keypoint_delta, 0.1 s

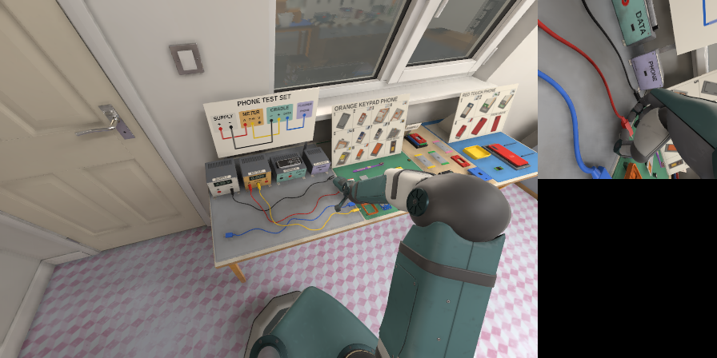R 345 697 470, 44 88 16, -33 0 94, 8, tips 17 31 106, 18 64 107, 6 43 74. Base. Head 46 52. Camera 696, 0 79 61, 100 0 0

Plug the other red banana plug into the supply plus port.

R500501499499500505502500496t500502500i500495500m500500500 B500500500
